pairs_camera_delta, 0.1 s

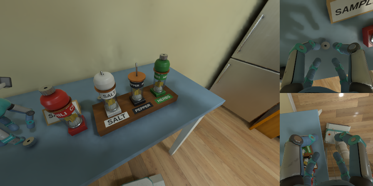R 355 -145 168, 0 75 66, -40 60 -69, 49, tips 0 -31 123, 32 0 123, 0 32 123, -32 0 123. L -330 107 249, 0 74 67, 56 -55 61, 40, tips 0 27 123, 26 0 123, 0 -27 123, -27 0 123. Base. Head -13 42. Camera 1129, 0 -74 -67

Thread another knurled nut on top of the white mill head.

R: position x=+0 y=+0 z=+0 grip=+1 thumb thumb_x=+0 thumb_y=+0 thumb_z=+0 index index_x=+0 index_y=+0 index_z=+0 middle middle_x=+0 middle_y=+0 middle_z=+0 ring ring_x=+0 ring_y=+0 ring_z=+0 | L: position x=-1 y=+4 z=+2 grip=+1 thumb thumb_x=+0 thumb_y=+0 thumb_z=+0 index index_x=+0 index_y=+0 index_z=+0 middle middle_x=+0 middle_y=+0 middle_z=+0 ring ring_x=+0 ring_y=+0 ring_z=+0 | base forward=+0 left=+0 turn_left=+0.0 | head pan=+0.0 tilt=-0.2
